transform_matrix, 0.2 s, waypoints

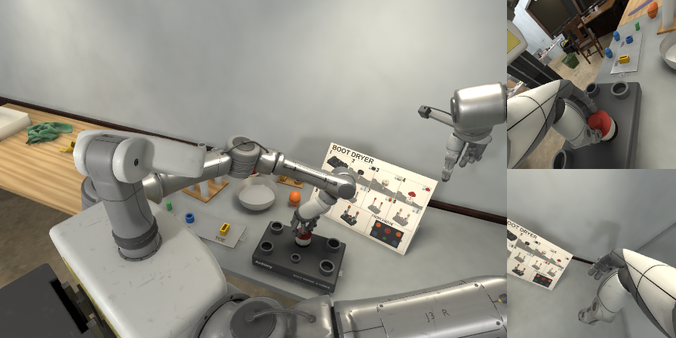R 721 -293 519, 0 0 -100, 100 -8 0, 69, tips 12 8 134, 26 93 135, 7 94 135, -11 43 71. L 623 38 131, 0 0 -100, 90 -43 0, 34, tips 14 -25 134, 26 -76 136, 6 -76 136, -11 -44 71. Base. Camera -64 -377 993, 58 55 -60, 69 -73 -1
right matrix: 0.082 0.997 0.004 0.721 0.997 -0.082 -0.001 -0.293 0.000 0.004 -1.000 0.519; gripper: 0.069; thumb: 0.012 0.008 0.134; index: 0.026 0.093 0.135; middle: 0.007 0.094 0.135; ring: -0.011 0.043 0.071
left matrix: 0.432 0.902 -0.002 0.623 0.902 -0.432 -0.001 0.038 -0.002 -0.001 -1.000 0.131; gripper: 0.034; thumb: 0.014 -0.025 0.134; index: 0.026 -0.076 0.136; middle: 0.006 -0.076 0.136; ring: -0.011 -0.044 0.071
base: 0.000 0.000 0.000

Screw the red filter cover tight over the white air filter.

right matrix: 0.077 0.997 0.001 0.721 0.997 -0.077 -0.004 -0.293 -0.004 0.001 -1.000 0.519; index: 0.026 0.094 0.135; middle: 0.007 0.093 0.135
left matrix: -0.432 0.902 0.002 0.624 0.902 0.432 0.000 0.039 -0.001 0.002 -1.000 0.132; middle: 0.006 -0.075 0.135; ring: -0.011 -0.044 0.069
